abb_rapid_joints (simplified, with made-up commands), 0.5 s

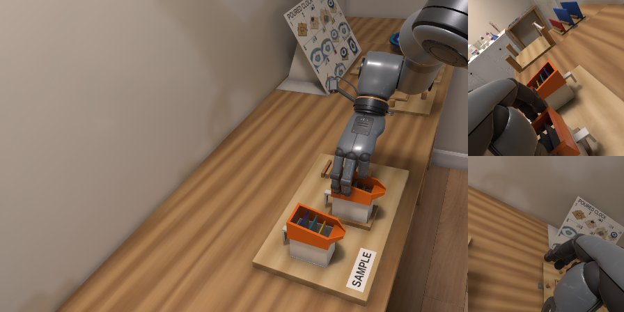R joints 75 58 -37 106 -114 100 -126, 531 -86 1090, 0 0 -100, 100 0 0, 96, tips 17 -13 122, 29 106 124, 6 107 125, -18 107 121. L joints 118 54 -125 109 109 -93 173, 517 259 910, -1 7 -100, 40 -92 -7, 52, tips 17 -13 124, 27 -81 125, 6 -81 124, -14 -43 56. Torso joints 571. Camera 102 802 1436, 69 -46 -56, -61 -79 -11
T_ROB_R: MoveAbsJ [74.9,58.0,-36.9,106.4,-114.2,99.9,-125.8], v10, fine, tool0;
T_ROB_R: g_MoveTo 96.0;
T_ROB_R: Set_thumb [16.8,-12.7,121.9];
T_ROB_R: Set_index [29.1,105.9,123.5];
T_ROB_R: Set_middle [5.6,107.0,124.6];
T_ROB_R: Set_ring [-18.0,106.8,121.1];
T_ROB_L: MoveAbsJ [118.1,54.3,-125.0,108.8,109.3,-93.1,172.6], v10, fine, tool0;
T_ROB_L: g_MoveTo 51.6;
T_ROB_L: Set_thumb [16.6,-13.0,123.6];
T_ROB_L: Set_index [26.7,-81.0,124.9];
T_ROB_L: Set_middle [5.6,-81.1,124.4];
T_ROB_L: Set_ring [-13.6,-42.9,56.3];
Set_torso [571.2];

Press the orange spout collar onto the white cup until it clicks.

T_ROB_R: MoveAbsJ [74.8,58.1,-36.8,106.4,-114.1,99.8,-125.8], v10, fine, tool0;
T_ROB_L: MoveAbsJ [118.2,57.0,-124.6,110.4,108.7,-90.5,172.3], v30, fine, tool0;
T_ROB_L: g_MoveTo 37.0;
T_ROB_L: Set_thumb [22.4,-58.1,108.5];
T_ROB_L: Set_index [24.7,-56.1,119.9];
T_ROB_L: Set_middle [5.6,-57.9,117.4];
T_ROB_L: Set_ring [-13.5,-43.0,56.3];
